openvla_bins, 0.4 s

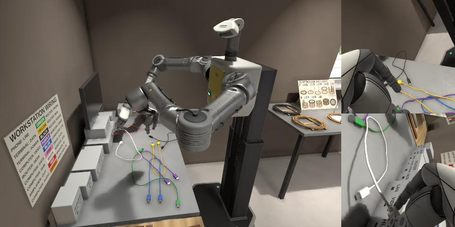R -368 102 1367, -55 79 28, 14 42 -90, 5, tips 16 37 134, 16 67 136, 7 49 67, -11 47 60. L -100 81 994, -9 88 46, -46 37 -81, 19, tips 15 -26 134, 16 -76 135, 7 -47 80, -11 -43 71. Base. Camera 776, 1 -91 -42

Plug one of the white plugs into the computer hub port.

122 159 141 124 128 127 0 128 128 128 128 128 128 128 128 128 128 128 128 128 128 128 128 128 128 45 128 128 128 128 128 128 128 128 128 128 128 128 128 128 128
